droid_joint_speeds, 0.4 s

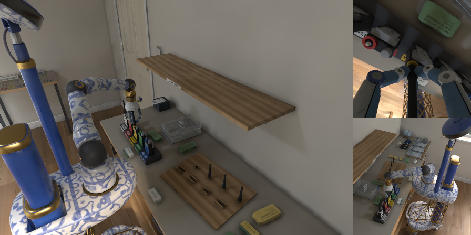R joints -91 57 -68 89 54 72 103, 388 395 171, 0 0 -100, 3 -100 0, 13, tips 0 -13 146, 11 7 146, -14 10 147. Torso joints 526. Base. Camera -4 -787 915, 44 73 -51, 85 -53 -2

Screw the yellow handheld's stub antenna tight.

[-0.10, 0.30, -0.37, -0.01, 0.36, 0.28, 2.06, 1.00, 0.000, 0.000, 0.000, 0.000, 0.000, 0.000, 0.000, 0.000, 0.000, 0.000, 0.000, 0.000, 0.000]
